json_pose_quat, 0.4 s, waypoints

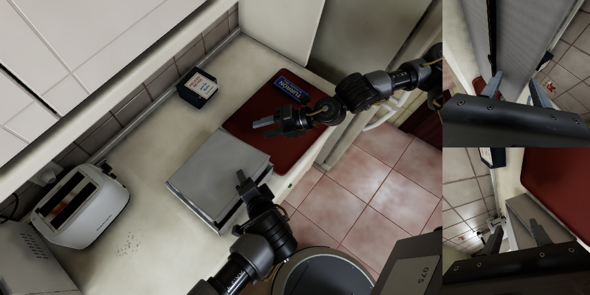R 603 -228 146, 71 47 -52, -46 -25 -85, 57. L 544 -61 144, 63 -45 -63, 69 -5 72, 56. Base. Camera 399 145 908, 32 -29 -90, -79 -61 -8
{"right": {"position": [0.603, -0.228, 0.146], "rotation": [0.435, -0.758, 0.431, -0.224], "gripper": 0.057}, "left": {"position": [0.544, -0.061, 0.144], "rotation": [0.410, 0.714, 0.554, 0.124], "gripper": 0.056}, "base": [0.000, 0.000, 0.000]}

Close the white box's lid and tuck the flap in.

{"right": {"position": [0.698, -0.269, 0.146], "rotation": [0.408, -0.720, 0.507, -0.239], "gripper": 0.056}, "left": {"position": [0.530, -0.059, 0.134], "rotation": [0.411, 0.715, 0.552, 0.127], "gripper": 0.070}}
